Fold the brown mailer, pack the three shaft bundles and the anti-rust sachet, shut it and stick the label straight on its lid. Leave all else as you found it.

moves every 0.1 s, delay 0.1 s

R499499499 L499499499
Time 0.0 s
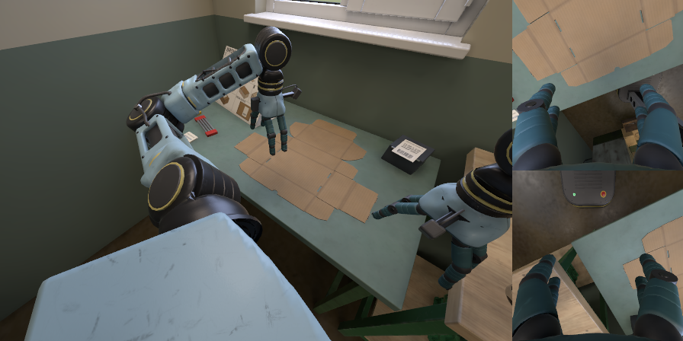C548 R571583284500600500458500591112t519434631i519566631m481566631r481434631e587538209 L507583362500600500542500409112t519566631i519434631m481434631r481566631e440561343 E565548

L501499499
L504500501501499498500
R500500498 L512500505503498495500
R500500498 L521501510506497491500
L531500515509496486500e508504504
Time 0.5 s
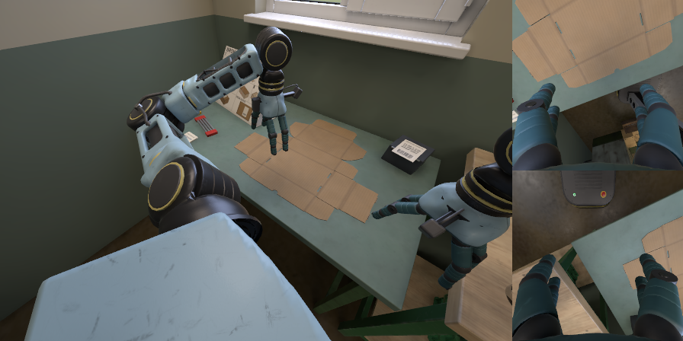C548 R571583284500600500458500591112t519434631i519566631m481566631r481434631e587538209 L509584363503600501543500410112t519566631i519434631m481434631r481566631e441561344 E565548

L541499521512494482500e510506505
L551494527514494477500e512507506
L560488532517494473500e514505507
L567479536521495468500e515505507
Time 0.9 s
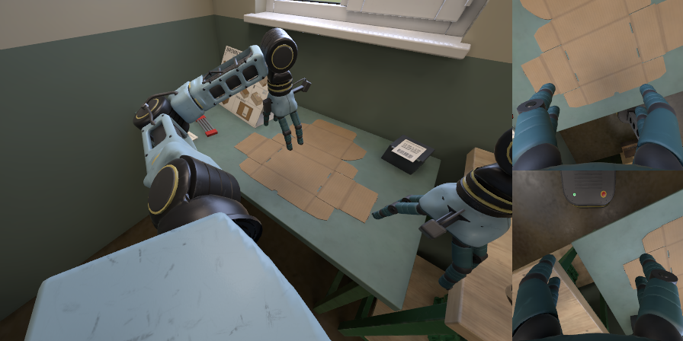C548 R571583284500600500458500591112t519434631i519566631m481566631r481434631e587538209 L523583370521597514549502413112t519566631i519434631m481434631r481566631e445562346 E565548

L572468537524495464500e515503507
L575455537527498461500e515502507
L575441534529501458500e516500507
L573427527532505457500e515498507
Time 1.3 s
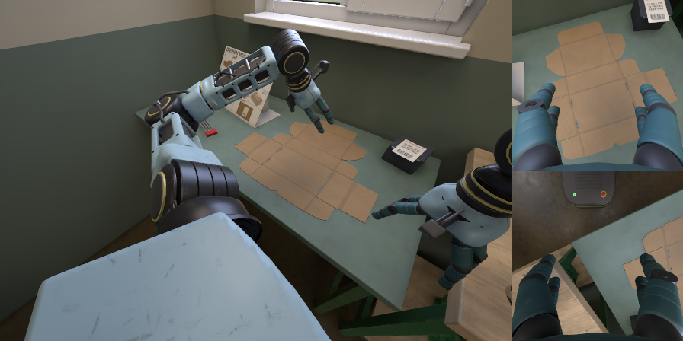C548 R571583284500600500458500591112t519434631i519566631m481566631r481434631e587538209 L547573383553576537554504416112t519566631i519434631m481434631r481566631e450561349 E565548

L568415517535509456500e514499506
L560407505538513457500e514497506
L549404492541517459500e513497505
L537407480544519464500e510498504
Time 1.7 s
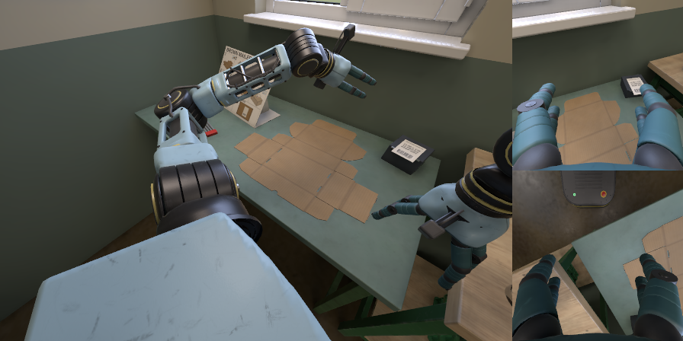C548 R571584284500600500458500591112t519434631i519566631m481566631r481434631e587539209 L570546390581528551550511414112t519566631i519434631m481434631r481566631e455558351 E565548

L526416471546520470500e512500504
L519429463548521477500e513502504
L516445455550521484500e513504504
L515463449551521491500
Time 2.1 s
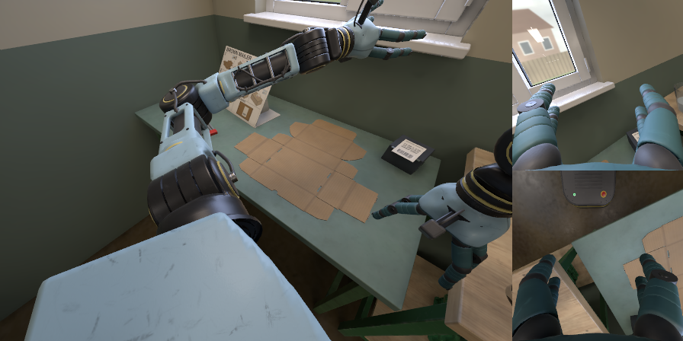C548 R571583284500600500458500591112t519434631i519566631m481566631r481434631e587538209 L579518382592478533540540417112t519566631i519434631m481434631r481566631e458557352 E565548

L516481445551520498500e515501504
L517499444550519504500
L517517448549518511500
L517531456547516517500
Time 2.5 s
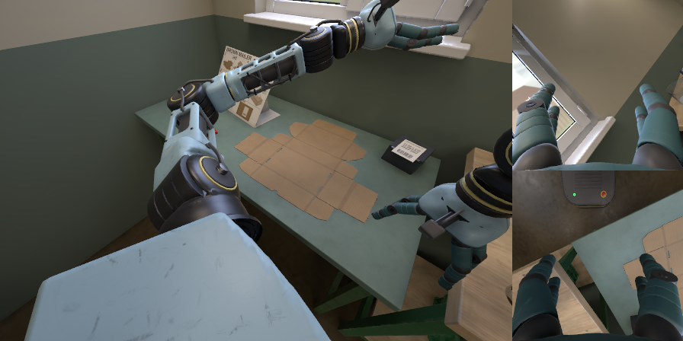C548 R571583284500600500458500591112t519434631i519566631m481566631r481434631e587538209 L584512364594466497526578444112t519566631i519434631m481434631r481566631e462557353 E565548

Re500500500 L514542467544513521500e513491503
Re500500500 L511549479541509524500e512489502
Re500500500 L506551492538506526500e510488502
Re499500501 L501550503535503527500e509489502
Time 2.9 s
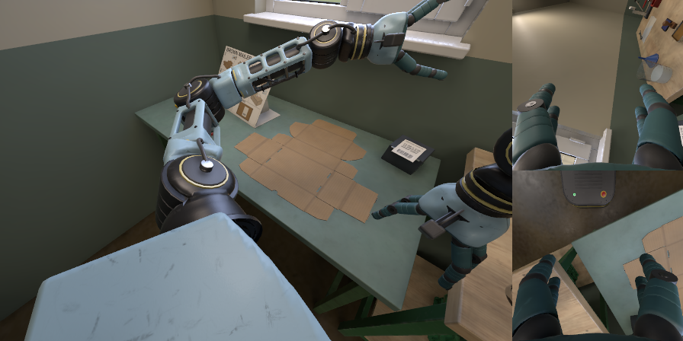C548 R571584284500600500458500591112t519434631i519566631m481566631r481434631e587538209 L589528353596500473498600491112t519566631i519434631m481434631r481566631e466554354 E565548

L497546513531499526500e509490501
L494541519527497524500e506491500
L492534522522495521500e506491500
L491528521518495519500e505491500
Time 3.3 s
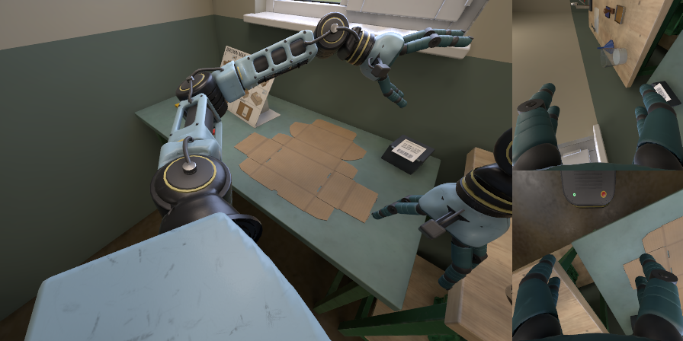C548 R571584284500600500458500591112t519434631i519566631m481566631r481434631e587538209 L588541358593530478474594520112t519566631i519434631m481434631r481566631e467551354 E565548

L491521519515495515500e504492500
L493514515511496512500
L494508510507497508500
L497503505504498504500
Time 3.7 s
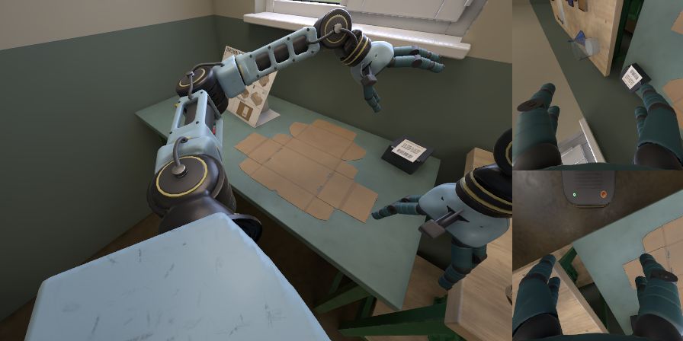C548 R571584284500600500458500591112t519434631i519566631m481566631r481434631e587538209 L586549365587549489457584533112t519566631i519434631m481434631r481566631e468549354 E565548

hold
hold
hold
L499499498
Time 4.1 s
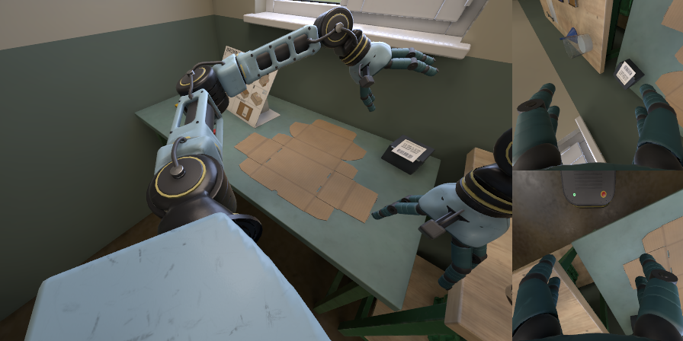C548 R571584284500600500458500591112t519434631i519566631m481566631r481434631e587538209 L585550366586550491456583534112t519566631i519434631m481434631r481566631e468549354 E565548

hold
E494501
E475504
E445508
E410513
E380518
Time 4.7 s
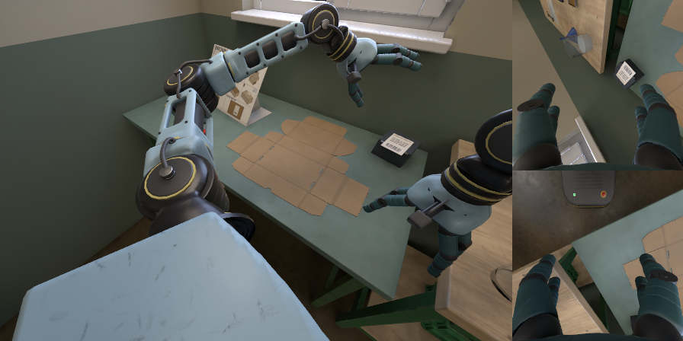C549 R564583293500600500447500585112t519434631i519566631m481566631r481434631e589538221 L568549376587550502452583528112t519566631i519434631m481434631r481566631e453548350 E558549

E359521
E351523
E355522
E372519
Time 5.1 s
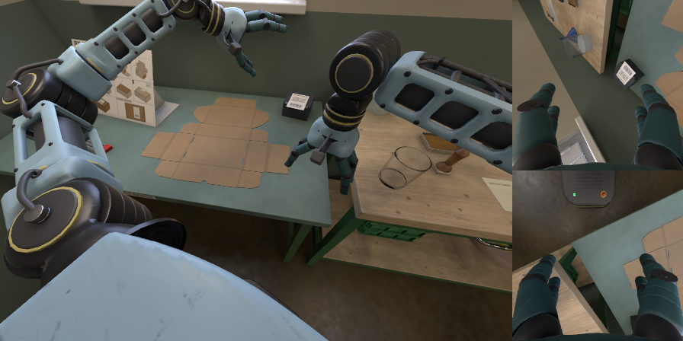C554 R520582320500600500410500543112t519434631i519566631m481566631r481434631e580536273 L478548392572550548444583498112t519566631i519434631m481434631r481566631e396547307 E525554

E400515
E436509
hold
hold
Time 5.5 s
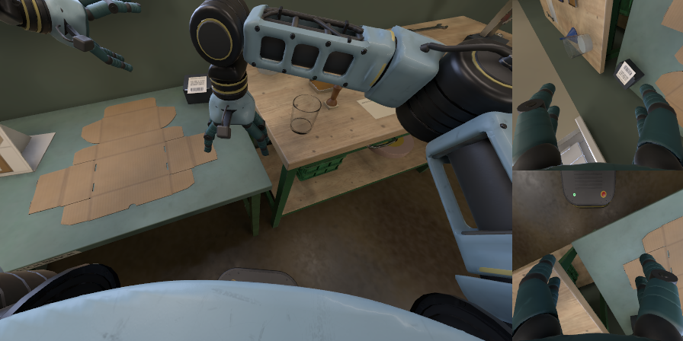C557 R483581322500600500400500503112t519434631i519566631m481566631r481434631e557535303 L416547371546550573450583475112t519566631i519434631m481434631r481566631e375546261 E501557

hold
hold
hold
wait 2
R501496499e499498500 L501496499e500495501
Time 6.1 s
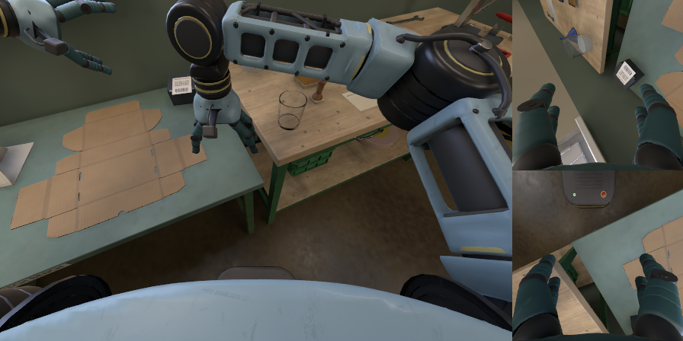C557 R481581321500600500400500500112t519434631i519566631m481566631r481434631e555535305 L412547369545550574450583474112t519566631i519434631m481434631r481566631e374546258 E500557

R501488499e499490500 L501488499e500488501
R501478499e499481500 L501478499e501479502
R501471499e499474500 L501470498e501474503
R501468498e499471500 L501467498e501471503
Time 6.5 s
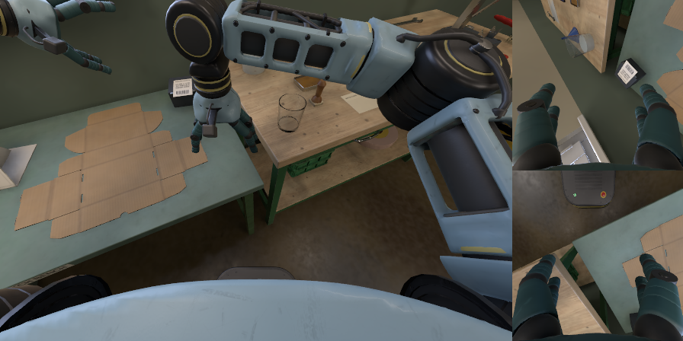C557 R481580321500600500400500500112t519434631i519566631m481566631r481434631e555535305 L412546369545550574450583474112t519566631i519434631m481434631r481566631e374545258 E500557

R501469498e499471500 L501469499e501470502
R501476499e499475500 L501476499e500473501
R501485499 L502485499e500482500
hold
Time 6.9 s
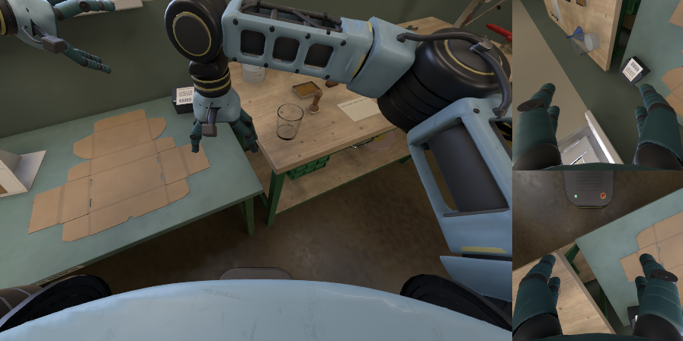C557 R481580321500600500400500500112t519434631i519566631m481566631r481434631e555535305 L412546369545550574450583474112t519566631i519434631m481434631r481566631e374545258 E500557

hold
L501498499
hold
hold
B501503503
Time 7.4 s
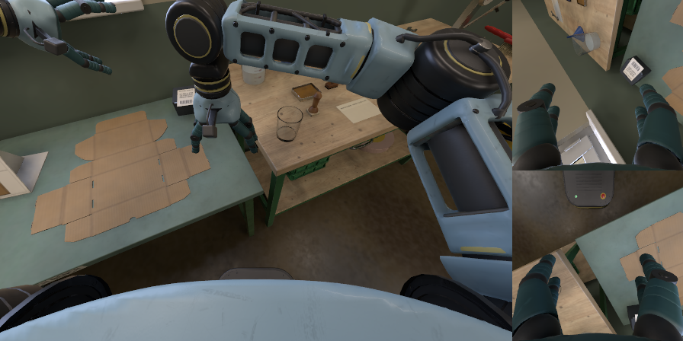C557 R481580321500600500400500500112t519434631i519566631m481566631r481434631e555535305 L413546369545550574450583474112t519566631i519434631m481434631r481566631e374545257 E500557

B504510511
B507521523
B511532536
B514542547
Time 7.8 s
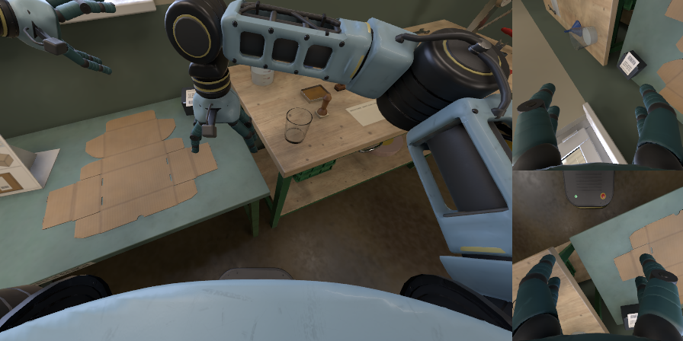C557 R480580322500600500400500500112t519434631i519566631m481566631r481434631e553535305 L412546369544550574450583474112t519566631i519434631m481434631r481566631e372545258 E500557

B516550555
B517556560
B517558564
B517558565
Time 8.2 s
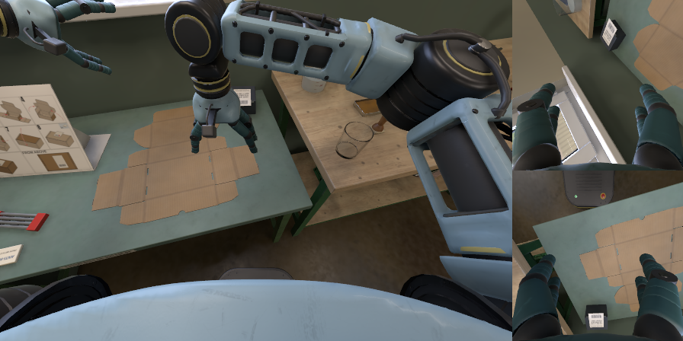C557 R481580321500600500400500500112t519434631i519566631m481566631r481434631e555535304 L412547369544550574450583474112t519566631i519434631m481434631r481566631e374545257 E500557

B517556562
B516552557
B514545549
B512536540
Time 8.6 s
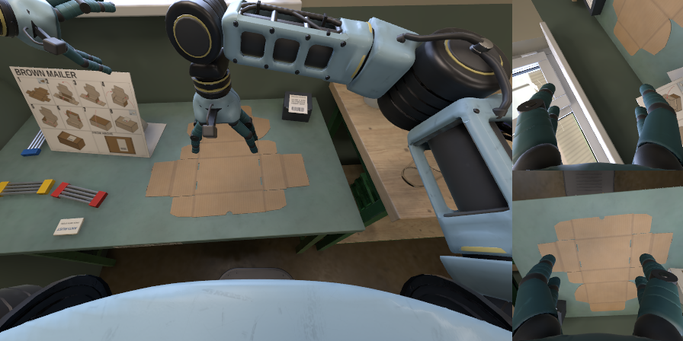C557 R481580321501600500400501500112t519434631i519566631m481566631r481434631e557535304 L413547369545550574451583474112t519566631i519434631m481434631r481566631e375545257 E500557

R504499498 B509526528
B505514516
hold
hold
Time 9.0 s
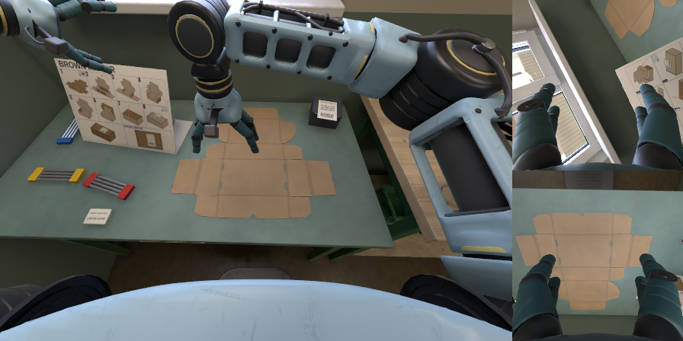C557 R482580321501600500400501500112t519434631i519566631m481566631r481434631e557535304 L414547369545550574450583474112t519566631i519434631m481434631r481566631e376545257 E500557

hold
hold
hold
hold
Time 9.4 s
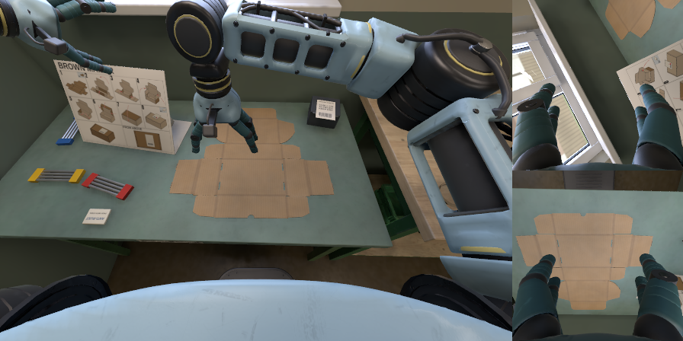C557 R481580322500600500400500500112t519434631i519566631m481566631r481434631e555535305 L412546369545550574450583474112t519566631i519434631m481434631r481566631e374545257 E500557

hold
hold
hold
R500500501501500501500
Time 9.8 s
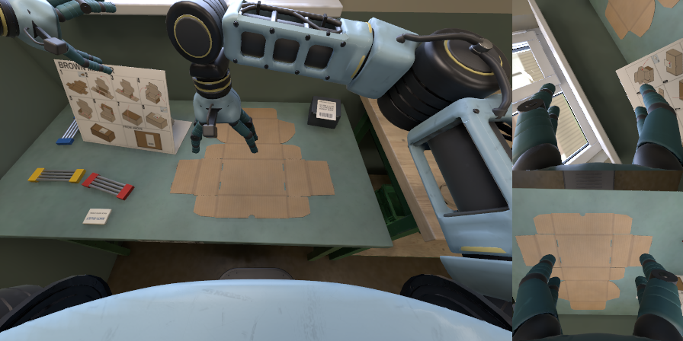C557 R481580321500600500400500500112t519434631i519566631m481566631r481434631e555535305 L413546369544550574450583474112t519566631i519434631m481434631r481566631e374545258 E500557

R496500505505499502500 L500500499
R491500511510497504500
R485499518516495507500e498504501
R479496526522493511500e499504501
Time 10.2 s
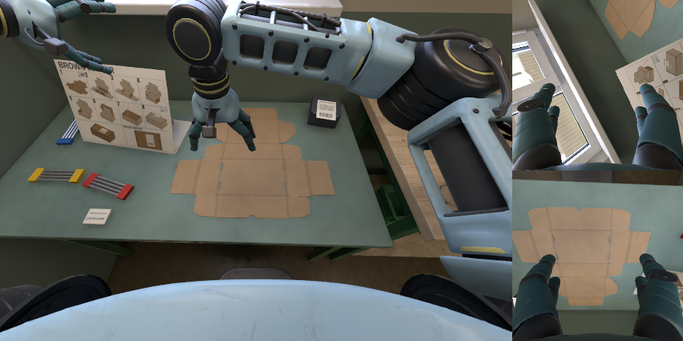C557 R478580325497600508400497498112t519434631i519566631m481566631r481434631e555535305 L412547369545550574450583474112t519566631i519434631m481434631r481566631e374545257 E500557

R471491532528491514500e501506501
R464482536535487518500e502505501
R456470536541483520500e500509502
R449455532546478522500e501510502
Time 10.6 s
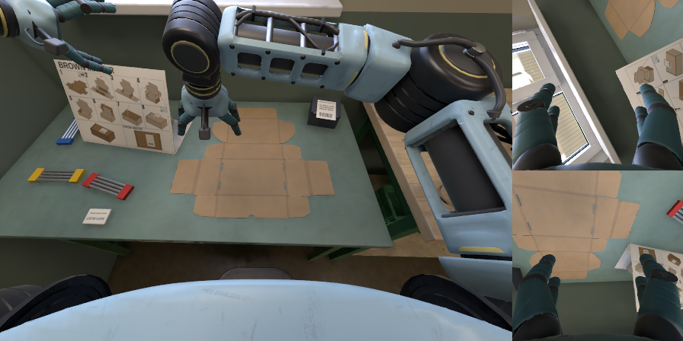C557 R465574339474586544404483478112t519434631i519566631m481566631r481434631e555537305 L412547369545550574450583474112t519566631i519434631m481434631r481566631e374545257 E500557

R444440522551473523500e501510502
R443429509555470524500e504510502
R447427494557470523500e504507501
R453423484553472528500e506507501
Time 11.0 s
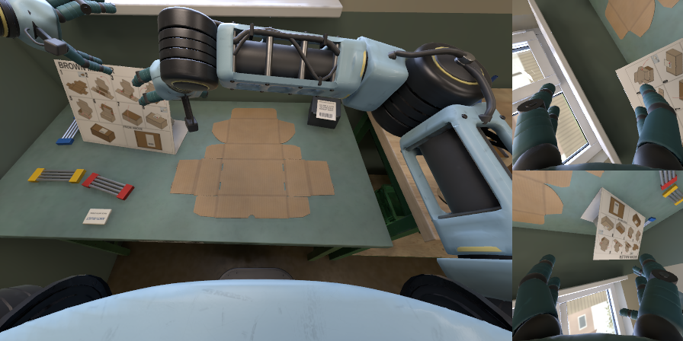C557 R448555344444548568419484444112t519434631i519566631m481566631r481434631e555539305 L412547369545550574450583474112t519566631i519434631m481434631r481566631e374545257 E500557

R462413477543472538500e512508501
R473406469532466544500e515512502
R485412459524458540500e520513502
R496434449520454528500e522513501
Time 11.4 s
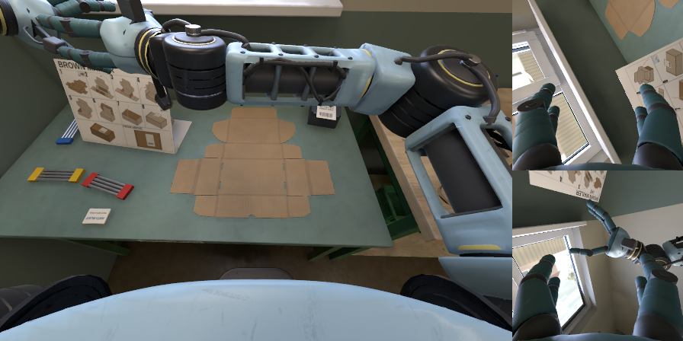C557 R436525336415490552450484415112t519434631i519566631m481566631r481434631e559541306 L413547369545550574450583474112t519566631i519434631m481434631r481566631e374545258 E500557

R504465446518454511500e521512500
R509497451515459495500e519513501
R513525464513466481500e516515500
R517545481510476471500e514515500
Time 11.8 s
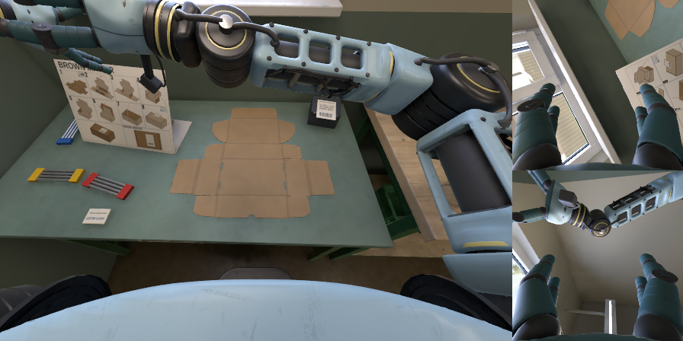C557 R437518319402481505495499400112t519434631i519566631m481566631r481434631e566543305 L412546369545550574450583474112t519566631i519434631m481434631r481566631e374545258 E500557

R522558498507486466500e514513499
R527562514504496463500e512511499
R530559524503504464500e512506498
R531551531502509468500e508506499
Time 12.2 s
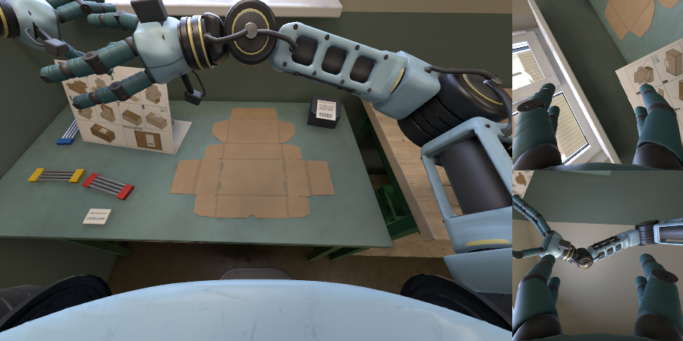C557 R444538320402518495506504400112t519434631i519566631m481566631r481434631e571547305 L412547369545550574450583474112t519566631i519434631m481434631r481566631e374545257 E500557

R530543531501512473500e506503499
R526532528500511479500e505501499
R520522520500509485500e504499499
R513512512500506491500e500498500
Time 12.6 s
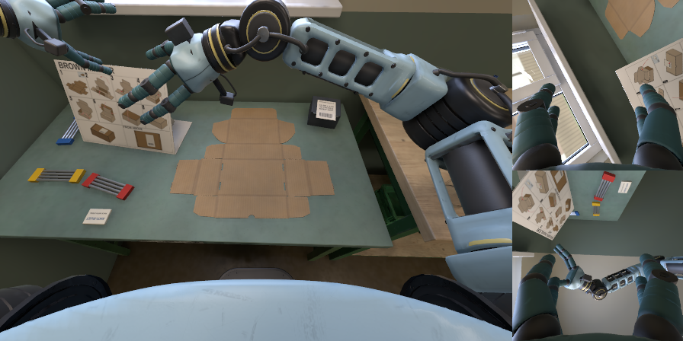C557 R453551330410543506496505400112t519434631i519566631m481566631r481434631e573547304 L412547369545550574450583474112t519566631i519434631m481434631r481566631e374545257 E500557

Re500499500
hold
hold
hold
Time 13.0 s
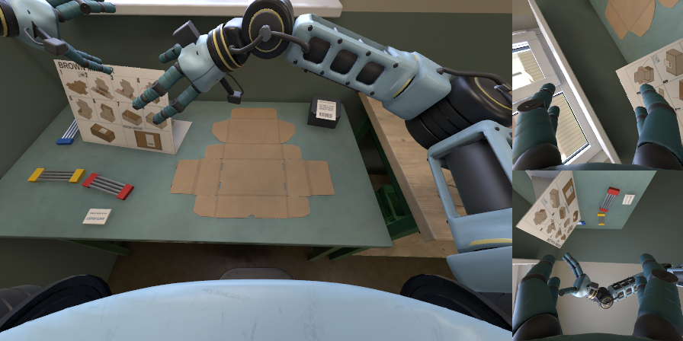C557 R454552331412546508493505400112t519434631i519566631m481566631r481434631e574547304 L412547369545550574450583474112t519566631i519434631m481434631r481566631e374545257 E500557

hold
hold
R501499498
R502498497
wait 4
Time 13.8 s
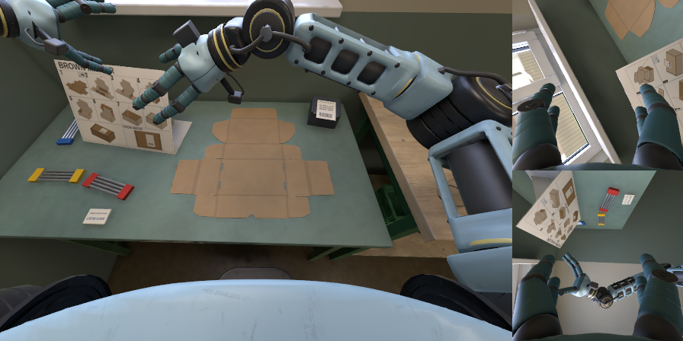C557 R455552331412546508493505400112t519434631i519566631m481566631r481434631e574547304 L412547369545550574450583474112t519566631i519434631m481434631r481566631e374545257 E500557

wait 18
R512515492503501493500t500512500i500488500m500488500r500512500 L516513494496504505500t500488500i500512500m500512500r500488500
R522531485505503487500 L531528489493508511500
R531544479507504481500t500511500i500489500m500489500r500511500 L544541485489511515500t500489500i500511500m500511500r500489500
R535548478507505479500t500511499i500490499m500490499r500510499 L549545483488512517500t500498500i500503500m500503500r500497500
R536549477507505478500t500511497i500489499m500489499r500511499 L550546483488513517500t500487501i500520501m500520501r500480501
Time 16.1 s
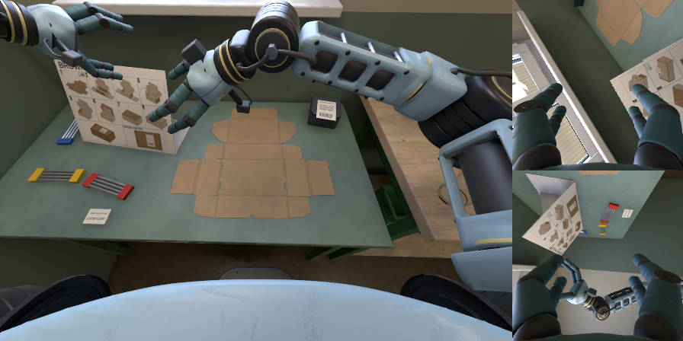C557 R461562327419557514491511401090t519447631i519554632m481554632r481446631e580544302 L421556366544560567439575472091t519553631i519446631m481446631r481554631e375545261 E500557

R535550478506505478500t500511491i500489494m500489494r500511494 L549547483488513517500t500497501i500505501m500505501r500495501
R534550477507505478500t500517483i500487487m500487487r500513487 L548546483488513517500t500485500i500523500m500523500r500478500
R534550477507504478500t500515485i500484483m500484483r500516483 L549546483487513517500t500503499i500494499m500494499r500506499
R535550477507504478500t500511488i500486485m500486485r500514485 L549546483487513517500i500492498m500492498
